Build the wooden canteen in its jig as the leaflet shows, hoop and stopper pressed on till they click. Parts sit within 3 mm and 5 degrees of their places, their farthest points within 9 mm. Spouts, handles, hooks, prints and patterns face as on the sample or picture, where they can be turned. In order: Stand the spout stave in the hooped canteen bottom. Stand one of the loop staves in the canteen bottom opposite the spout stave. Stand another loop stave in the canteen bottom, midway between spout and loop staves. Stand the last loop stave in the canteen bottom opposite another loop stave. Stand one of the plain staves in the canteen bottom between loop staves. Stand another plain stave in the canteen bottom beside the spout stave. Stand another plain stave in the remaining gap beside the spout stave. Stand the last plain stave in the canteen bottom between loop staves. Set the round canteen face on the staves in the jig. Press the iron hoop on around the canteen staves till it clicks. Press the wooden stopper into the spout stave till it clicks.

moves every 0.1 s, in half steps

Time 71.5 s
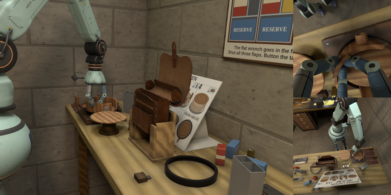C514 R445578530499600492536508593009t500486646i510506645m490507645e419446492

hold
hold
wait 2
Rt500500499i502500501m498500501
Rt500498500i504502501m496501501
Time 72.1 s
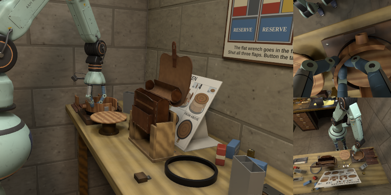C514 R445578530499600492536508593009t500486646i510506645m490507645e419446492

Rt500497501i505502502m495502502
Rt500497501i505502502m495502502
Ri503501501m497501501
R500494500t500496500i504502500m496502500
